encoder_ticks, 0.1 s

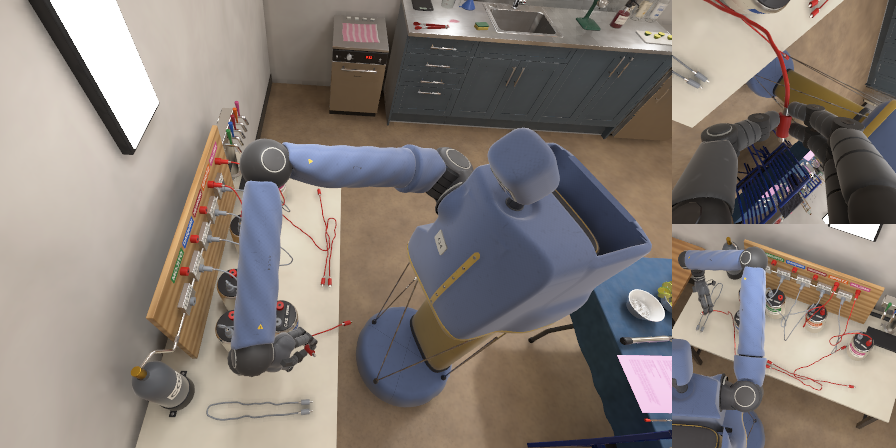R joints 111 2 -124 92 -70 56 -45, 601 68 372, -60 -13 -79, -63 -53 56, 9, tips 0 -16 176, 15 14 178, -15 17 178. Torso joints 814. Base. Camera 657 349 1460, -21 -53 -82, -95 29 6
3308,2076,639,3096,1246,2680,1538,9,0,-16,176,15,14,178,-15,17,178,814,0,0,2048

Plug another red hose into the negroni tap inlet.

3319,2128,689,3112,1245,2757,1682,0,0,9,164,15,-5,169,-15,-4,169,815,0,0,2048
